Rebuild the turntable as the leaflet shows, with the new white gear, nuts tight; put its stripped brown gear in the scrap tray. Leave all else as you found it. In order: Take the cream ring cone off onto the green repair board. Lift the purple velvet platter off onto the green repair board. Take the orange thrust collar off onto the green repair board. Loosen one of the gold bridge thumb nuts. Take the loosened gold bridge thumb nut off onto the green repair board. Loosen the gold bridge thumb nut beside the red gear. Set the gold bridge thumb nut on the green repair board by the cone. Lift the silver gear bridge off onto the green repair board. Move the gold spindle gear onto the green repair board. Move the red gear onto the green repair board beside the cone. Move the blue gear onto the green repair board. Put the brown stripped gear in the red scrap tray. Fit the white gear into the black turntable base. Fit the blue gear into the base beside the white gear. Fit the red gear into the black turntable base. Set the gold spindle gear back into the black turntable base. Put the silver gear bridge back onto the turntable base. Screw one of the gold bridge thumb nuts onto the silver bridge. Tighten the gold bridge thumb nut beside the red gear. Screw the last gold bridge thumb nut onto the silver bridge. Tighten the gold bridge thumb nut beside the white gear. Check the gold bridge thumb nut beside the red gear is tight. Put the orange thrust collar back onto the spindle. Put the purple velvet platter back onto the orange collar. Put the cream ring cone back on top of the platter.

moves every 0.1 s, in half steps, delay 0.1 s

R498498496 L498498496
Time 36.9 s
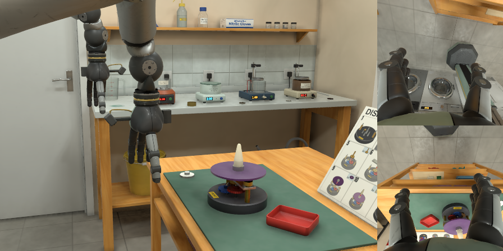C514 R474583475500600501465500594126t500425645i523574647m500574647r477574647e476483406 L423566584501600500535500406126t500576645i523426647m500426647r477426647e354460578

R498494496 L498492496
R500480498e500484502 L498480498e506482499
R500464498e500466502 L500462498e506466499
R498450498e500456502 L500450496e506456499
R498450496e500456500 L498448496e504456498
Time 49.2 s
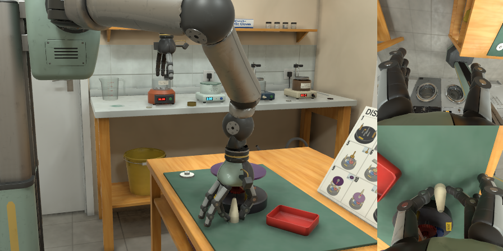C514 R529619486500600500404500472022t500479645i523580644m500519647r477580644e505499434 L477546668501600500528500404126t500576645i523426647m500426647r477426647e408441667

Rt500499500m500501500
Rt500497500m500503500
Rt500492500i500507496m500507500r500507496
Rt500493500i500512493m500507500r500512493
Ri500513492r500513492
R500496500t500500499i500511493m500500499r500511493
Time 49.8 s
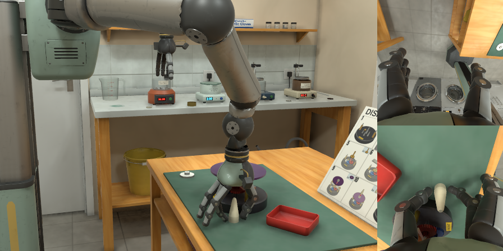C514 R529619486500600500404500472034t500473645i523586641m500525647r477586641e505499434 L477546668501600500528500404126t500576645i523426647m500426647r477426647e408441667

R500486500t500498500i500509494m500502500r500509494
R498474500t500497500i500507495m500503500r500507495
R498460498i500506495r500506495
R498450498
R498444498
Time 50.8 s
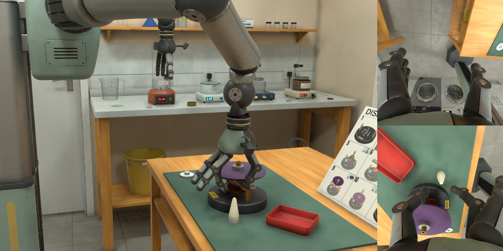C514 R529597488500600500404500472043t500469645i523602629m500529647r477602629e502489429 L477546668501600500528500404126t500576645i523426647m500426647r477426647e408441667

R513444579
R513458587
R511478579
R510490569e531490567
R505502550
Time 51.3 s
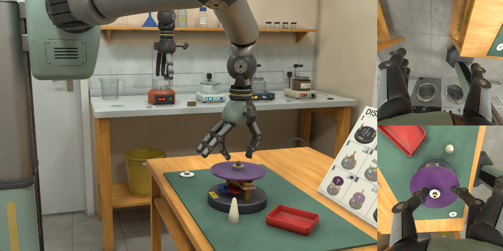C514 R533584508500600500404500472043t500469645i523602629m500529647r477602629e511483444 L477547668501600500528500404126t500576645i523426647m500426647r477426647e408441667

R503512532
R500518514
R500518504
R500512498
hold
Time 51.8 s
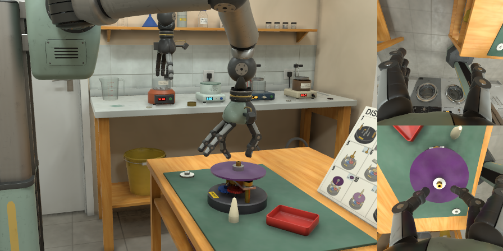C514 R534587517500600500404500472043t500469645i523602629m500529647r477602629e515484453 L477546668501600500528499404126t500576645i523426647m500426647r477426647e408441667

hold
hold
hold
R498508498
R498518498
R498526498
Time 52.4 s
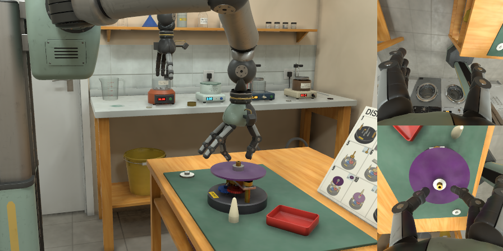C514 R534589516500600500404500472043t500469645i523602629m500529647r477602629e515485453 L476546668501600500528499404126t500576645i523426647m500426647r477426647e408441667

R498526500t500501500m500498500
R498522498t500505500m500495500
R498514498m500495500
R498506498t500505500m500495500
Rt500505500m500495500
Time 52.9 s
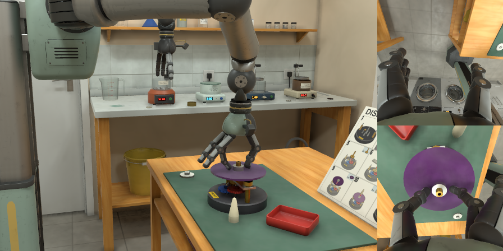C514 R534595516500600500404500472036t500472645i523602629m500526647r477602629e515489454 L477546668501600500528500404126t500576645i523426647m500426647r477426647e408441667

Rm500495500
Rt500499500m500495500
Rt500501500m500499500
Rt500507498i500498502m500490497r500498502
R498498498t500513496i500495504m500482493r500495504
R498484498t500517494i500494505m500476490r500494505
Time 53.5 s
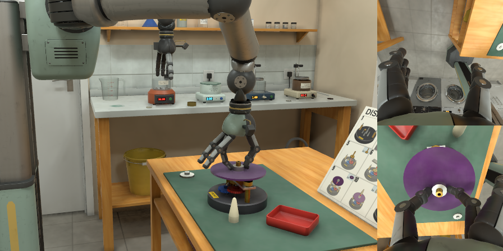C514 R534595516500600500404500472028t500475645i523601630m500520647r477601630e515489454 L477546668501600500528499404126t500576645i523426647m500426647r477426647e408441667

R498468500i500494505r500494505
R498456500t500514496i500494505m500481493r500494505
R498452500t500512497i500493505m500483494r500493505
R501446508t500514496i500493504m500480492r500493504
R501446524t500515495i500493504m500478491r500493504
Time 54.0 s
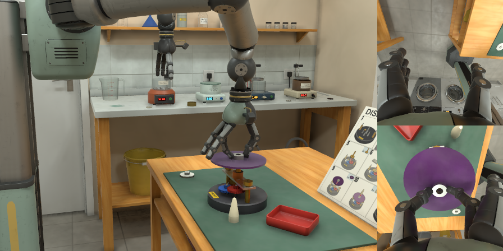C514 R534585517500600500404500472026t500476645i523592638m500520646r477592638e515485453 L477546668501600500528500404126t500576645i523426647m500426647r477426647e408441667

R501452550t500516494i500493504m500477490r500493504e512460551
R502458576i500493504r500493504e515450579
R502474594i500493504r500493504e517470597
R501494602t500515495i500493503r500493503
R501520602
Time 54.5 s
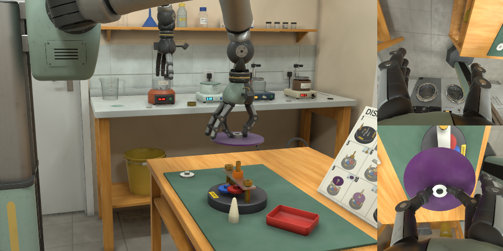C514 R534576536500600500404500472026t500476644i523582643m500520646r477582643e517476467 L477546668501600500528500404126t500576645i523426647m500426647r477426647e407441667

R500542595
R500562578
R499576563
R499588546
R500594534
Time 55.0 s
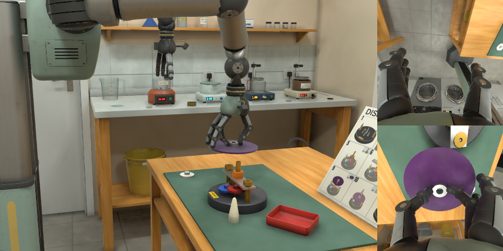C514 R535591559499600500404499472026t500476644i523578645m500520646r477578645e519485492 L477547668501600500528499404126t500576645i523426647m500426647r477426647e407441667

R498590520
R497580508
R498564502
R500546498
R498536498
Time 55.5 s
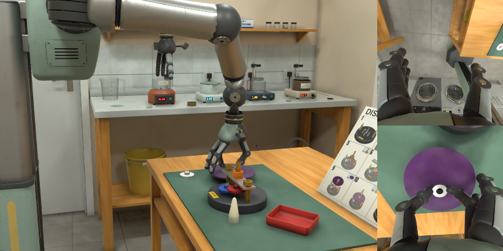C514 R535613563499600500404499472026t500476644i523578645m500520646r477578645e517501503 L477547668501600500528499404126t500576645i523426647m500426647r477426647e407441667

R498528498t500512496m500482493
Rt500504499m500494498
R498500496t500499500m500501500
R498498496
Rt500499500
Rt500499500m500501500
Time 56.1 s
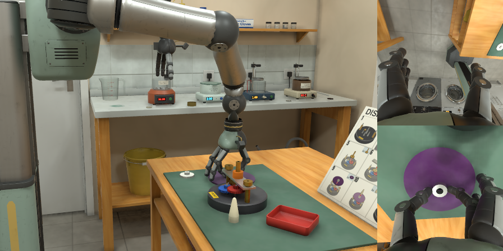C514 R535618563500600500404500472030t500475645i523578645m500522647r477578645e516505504 L477547668501600500528499404126t500576645i523426647m500426647r477426647e407441667

Rt500497500i500503499m500503500r500503499
Rt500492500i500510495m500509500r500510495
Rt500491500i500514493m500507500r500514493
Ri500514492r500514492
Rt500499500i500513492m500501500r500513492
R498486498t500502500i500511492r500511492
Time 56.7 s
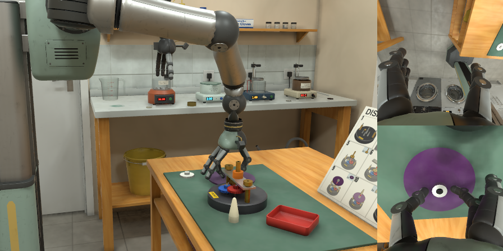C514 R535618563500600500404500472045t500466645i523592637m500529647r477592637e516505504 L477547668501600500528499404126t500576645i523426647m500426647r477426647e407441667

R498470496i500508494r500508494
R499454488
R500444478i500502498r500502498
R497440458
R497438436i500502498r500502498
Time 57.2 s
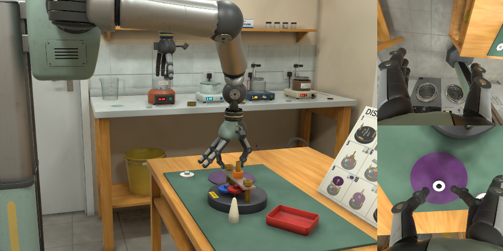C514 R535608560500600500404500472043t500468645i523601631m500529647r477601631e518499500 L477547668501600500528499404126t500576645i523426647m500426647r477426647e407441667

R498442424i500503497r500503497
R497448416
R496454412
R496458410
R495464414
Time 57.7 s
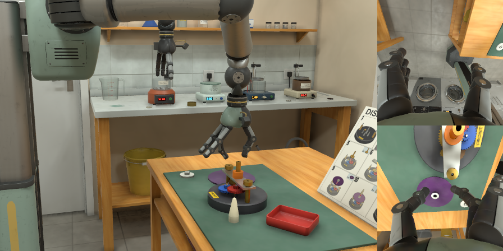C514 R535593539500600500404500472043t500469645i523600631m500529647r477600631e520489477 L477546668501600500528499404126t500576645i523426647m500426647r477426647e407441667

R495470420e486472431
R496476428
R496484442
R497492454
R498500466
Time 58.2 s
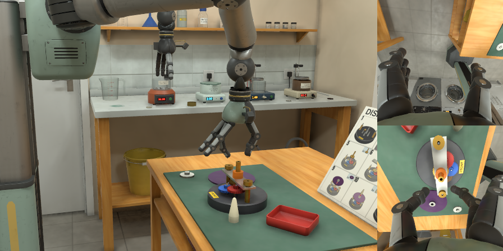C514 R534587520500600500404500472043t500469645i523600631m500529647r477600631e516482457 L476546668501600500528499404126t500576645i523426647m500426647r477426647e408441667

R498508480
R497514492
R498510498
hold
hold
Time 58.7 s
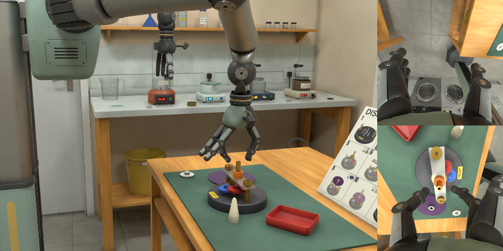C514 R534589516500600500404500472043t500469645i523600631m500529647r477600631e515484454 L477547668501600500528499404126t500576645i523426647m500426647r477426647e408441667

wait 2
R500512500
R500528502
R498540500500502500500
R498542498t500501500i500502498m500498500r500502498
R498534498t500504500m500495500
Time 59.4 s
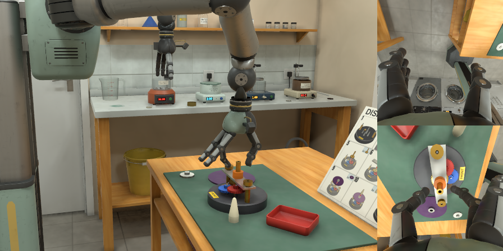C514 R534595517500600500404500473043t500469645i523600631m500529647r477600631e516487455 L477546668501600500528499404126t500576645i523426647m500426647r477426647e408441667

R498522496m500495500
R498510496t500504500m500495500
R498502498t500504500i500503497m500495500r500503497
Rt500504500m500495500
Rt500504500m500495500
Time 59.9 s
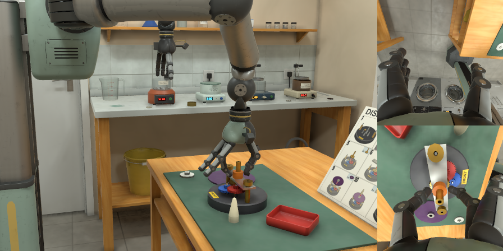C514 R534600517500600500404500473033t500473645i523599632m500523647r477599632e516490456 L477546668501600500528500404126t500576645i523426647m500426647r477426647e407441667

Rt500504500m500495500
Rt500501500m500498499
R498496498t500504499i500502498m500492497r500502498
R498484498t500508498i500499501m500486495r500499501
R498468498t500510497i500496503m500484494r500496503
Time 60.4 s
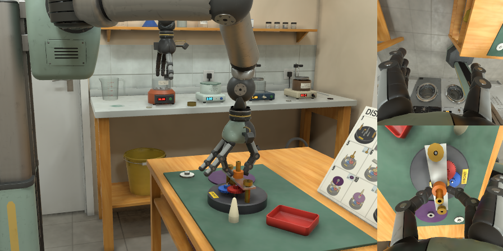C514 R534600517500600500404500473026t500475645i523598633m500519646r477598633e516490456 L477546668501600500528499404126t500576645i523426647m500426647r477426647e408441667

R498458498i500494504r500494504
R500454498t500511497i500494504m500485495r500494504
R500454498i500493504r500493504e498470496
R500456498500502500500i500493504r500493504
R508462499500512500500i500493504r500493504
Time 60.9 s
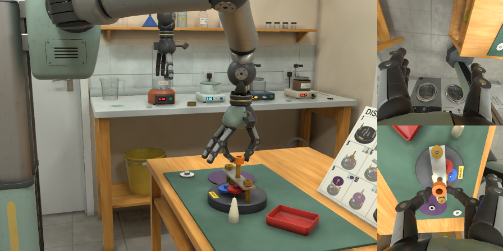C514 R534588517500600500404500473025t500476645i523590639m500519646r477590639e515484454 L477546668501600500528500404126t500576645i523426647m500426647r477426647e408441667

R518472502500528500500i500493504m500484494r500493504
R533490505500550500500i500493504r500493504
R545508509500566500500i500493503r500493503
R551524509498578500500
R553534510500580500500
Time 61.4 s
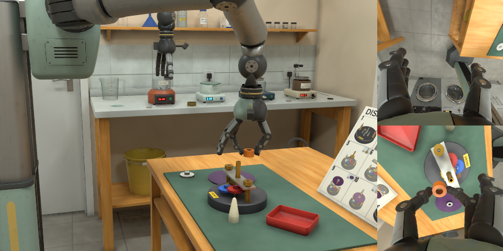C514 R543586519500600500401500516025t500477645i523579644m500519646r477579644e516483456 L476546668501600500528499404126t500576645i523426647m500426647r477426647e408441667

R553542510500580498500e512536539
R553548508500580498500e511540543
R553558508500580498500e509552547
R551566509500578498500e506556552
R543572507500568498500
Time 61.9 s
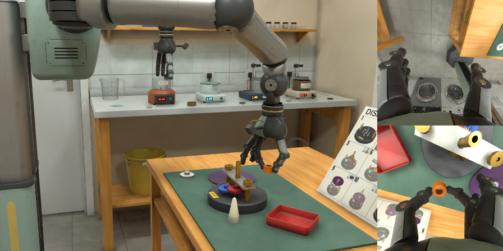C514 R558599522499600500440499580025t500477645i523578645m500519646r477578645e518494466 L476547668501600500528499404126t500576645i523426647m500426647r477426647e407441667

R535570506500554498500
R522562502500534498500
R510548499500518498500
R502538498
R498528498t500508497m500488496
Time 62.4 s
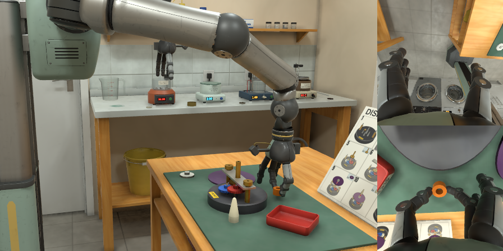C514 R565616523499600500473500596025t500477645i523578645m500519646r477578645e518508478 L477547668501600500528499404126t500576645i523426647m500426647r477426647e407441667

R498514498t500503499m500496499
Rt500499500m500501500
R498498498
Rt500499500m500501500
Rt500499500
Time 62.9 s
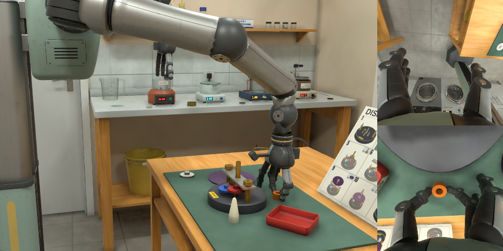C514 R565619523500600500472500596028t500475645i523578645m500521647r477578645e518510480 L476547668501600500528499404126t500576645i523426647m500426647r477426647e407441667

Rt500497500i500502499m500503500r500502499
Rt500493500i500509496m500508500r500509496
Rt500493500i500513493r500513493
Rt500496500i500517490r500517490
R500496496t500501500i500515490m500501500r500515490
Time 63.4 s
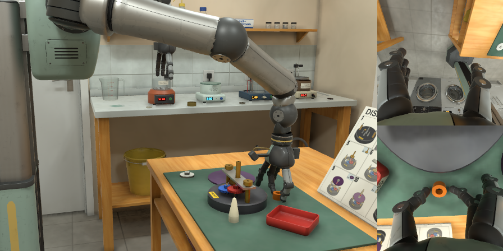C514 R565619523500600500472500596041t500469645i523587640m500527647r477587640e518510479 L476546668501600500528499404126t500576645i523426647m500426647r477426647e407441667

R500482496i500512492m500499500r500512492
R498464498500502500500
R488442501500512500500i500503497r500503497
R476430505500528500500t500501500i500502498r500502498
R461426508500552500500e503468468
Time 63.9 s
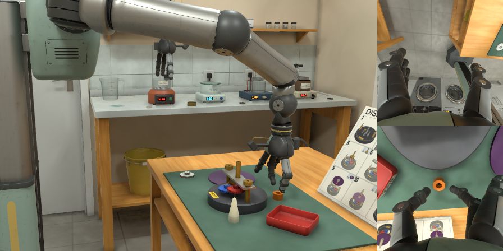C514 R564609524500600500479500598039t500471645i523600632m500527647r477600632e518506476 L477547668501600500528499404126t500576645i523426647m500426647r477426647e407441667

R445430514500574500500i500503498r500503498e501470468
R435440517500586500500i500504496r500504497e499476472
R431454517500590500500i500502498r500502498e498488478
R430464520500596500500e499500488
R428470520500598500500r500501499e497510490
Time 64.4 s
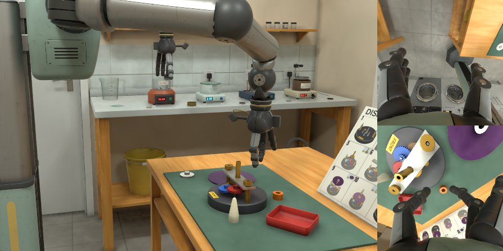C514 R548594528501600500550499587039t500471645i523603629m500527647r477602630e518499466 L476546668501600500528499404126t500576645i523426647m500426647r477426647e407441667

R428478520500596500500e500496498
R431486517500592502500e505468510
R447500514500574502500e506466515
R463512508500552500500e503490512
R480518502500526500500e501508508
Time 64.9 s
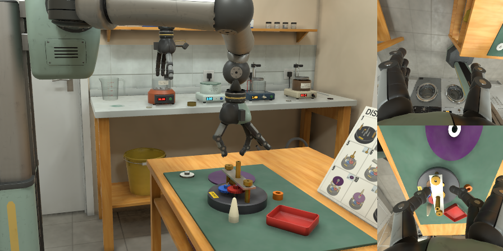C514 R532590533500600500596500529039t500471645i523603629m500527647r477602630e518495465 L477546668501600500528500404126t500576645i523426647m500426647r477426647e408441667

R492518499500510502500e501512508
R498512498e501506506
hold
hold
hold
hold
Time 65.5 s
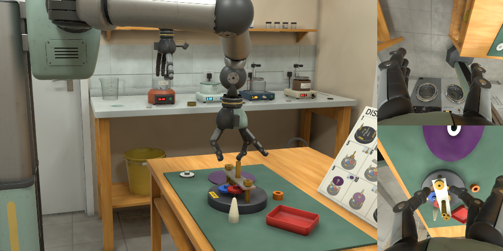C514 R530594534499600500599501517039t500471645i523603629m500527647r477602630e518496466 L477547668501600500528499404126t500576645i523426647m500426647r477426647e408441667

hold
R498514496
R497528494t500502500m500498500r500501499
R498530496t500505500m500495500
R498522498t500508500m500492500
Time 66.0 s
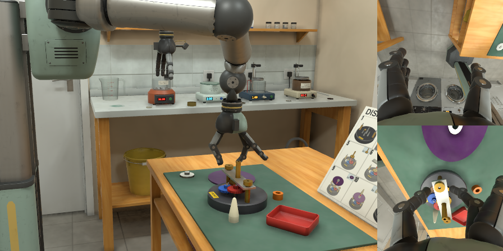C514 R530598533499600500599501517037t500472645i523603629m500526647r477601630e518498467 L477547668501600500528499404126t500576645i523426647m500426647r477426647e408441667

R498512496t500508500m500496500
Rt500506498i500498502m500491497r500501499
Rt500501500i500500501m500499500r500502498
Rt500499500m500497500
Rt500507498m500492498r500501499
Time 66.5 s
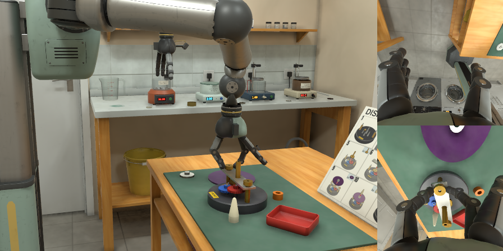C514 R530600533500600500599500517024t500478645i523602630m500519646r477600631e518500467 L476546668501600500528499404126t500576645i523426647m500426647r477426647e408441667

Rt500515494i500497503m500479491r500498501
Rt500523490i500494505m500469484r500495504
Ri500492507r500494505
Rt500522491m500470485r500495504
Ri500493505r500497502
Rr500497502
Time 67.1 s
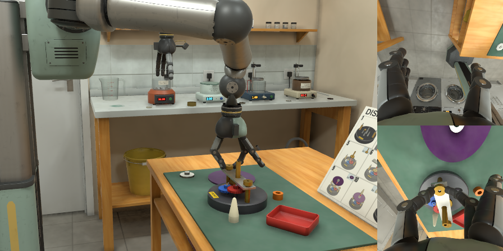C514 R530601533500600500599500517018t500480644i523594636m500516645r477593638e518500467 L477547668501600500528499404126t500576645i523426647m500426647r477426647e408441667

hold
Rr500497502
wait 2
Ri500502498
R500496500
hold
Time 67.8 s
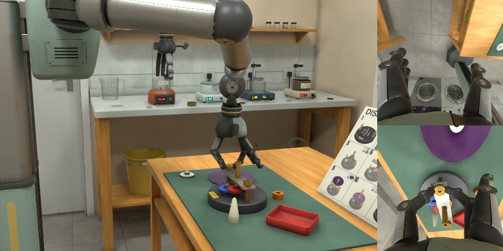C514 R530601533500600500599500517018t500481644i523586642m500516645r477587641e518500467 L477546668501600500528499404126t500576645i523426647m500426647r477426647e408441667

hold
R500496498500486498500
R500496498500470500500
R500496498502454500500
R500496498502436500500e502482504
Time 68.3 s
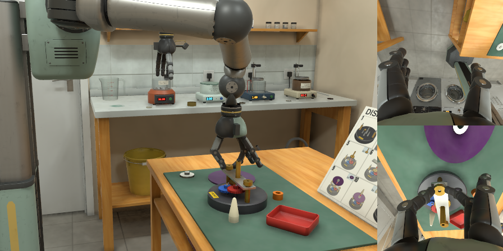C514 R530601533500600500596500527018t500480644i523584643m500516645r477587641e518500467 L477546668501600500528499404126t500576645i523426647m500426647r477426647e408441667

R498496498500416500500
R498496498500398500500
R498496498500390500500e503476512
R498496498500392500500
R498496496500392500500
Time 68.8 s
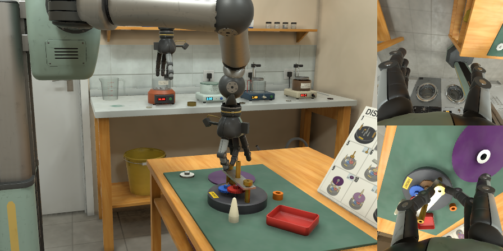C514 R530601533500600500547500588018t500480644i523584643m500516645r477587641e519495469 L477547668501600500528499404126t500576645i523426647m500426647r477426647e407441667

R498498496500392502500e503476514
R498498496500390502500
R498498496500390500500e502470518
R498498496500394500500
R500498496500392500500
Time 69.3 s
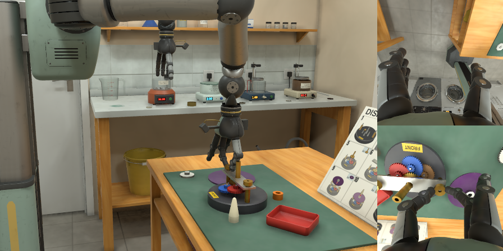C514 R529600533500600500448500586018t500481644i523584643m500517646r477587641e519488472 L477547668501600500528499404126t500576645i523426647m500426647r477426647e407441667

R500498496500394502500
R499498494500392502500e500490504
R499498494502390500500
R499498494502390500500e500494502
R500498496500392500500e500498504
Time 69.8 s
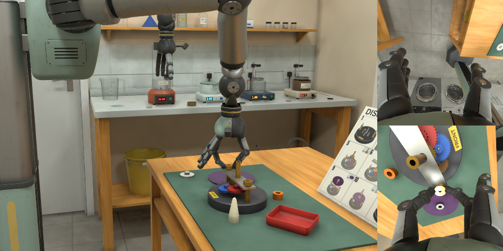C514 R529600533500600500400500501018t500481644i523584643m500517646r477587641e519484474 L477547668501600500528499404126t500576645i523426647m500426647r477426647e407441667

R500498496500394500500t500516494i500504497m500477490e500498504
R502498496500394500500t500505498i500501499m500492497e500510500
R502498496500400500500t500499500i500501500m500500501
R500498496500438500500m500501500
R500498496500490500500
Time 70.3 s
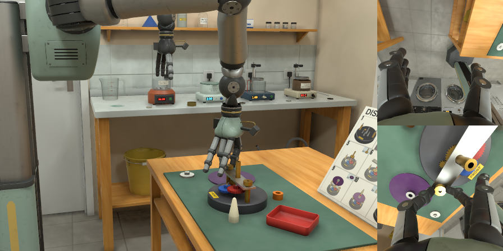C514 R530600533500600500445500417021t500480644i523581645m500518646r477587641e519483474 L476547668501600500528499404126t500576645i523426647m500426647r477426647e407442666

R498500496500546500500t500500499m500500499
R496500496500588498500t500497500i500504498m500503500r500503498
R496498498500608498500t500495500m500505500
R498498498500610500500m500504500
R498500498500608500500t500498500i500503498r500503498
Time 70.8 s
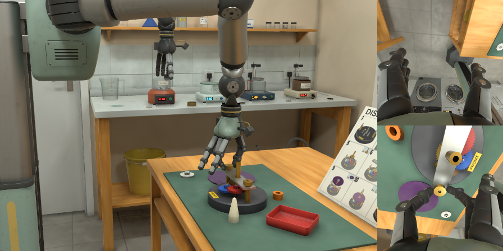C514 R529600533500600500413500451027t500477644i523586642m500521646r477589640e519487472 L477547668501600500528499404126t500576645i523426647m500426647r477426647e407441666

R498500498500610498500i500510493m500501500r500507495e499522492
R498498500500610498500i500509494r500507494
R498498500500610500500t500499500i500512491m500501500r500506495
R498500500500610500500r500504497e500518500
R500500498500610500500i500507494
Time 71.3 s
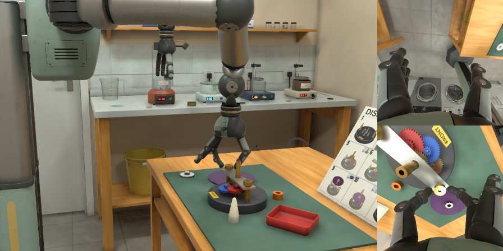C514 R529600533500600500413500549031t500475644i523595636m500524646r477595636e519494468 L477547668501600500528499404126t500576645i523426647m500426647r477426647e407441667

R500498500500610498500r500505496e498516496
R500498498500610498500i500503497r500504497
R498498500500610500500i500503497r500504496
R498500498500610500500i500503497r500504496e498522496
R500498498500608500500i500504496e500508502
